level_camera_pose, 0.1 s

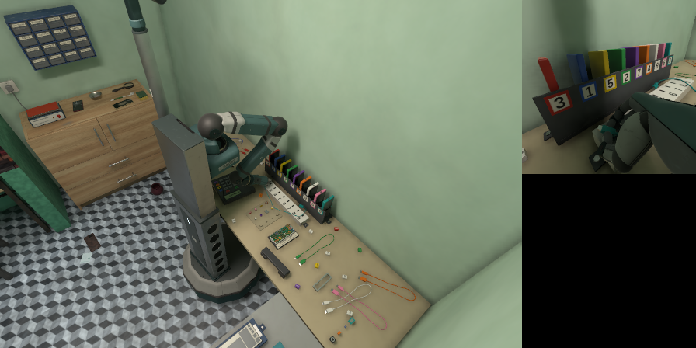R 41 1219 1112, 24 69 68, 94 0 -33, 0, tips 17 35 106, 19 55 108, 7 45 63. Base. Camera 1249, 1 73 69, 100 -1 0
R510805528524569568594500467000t500500500i500500500m500500500 B500500500

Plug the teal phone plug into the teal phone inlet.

R510803528526566571594501465000t502513492i504483489
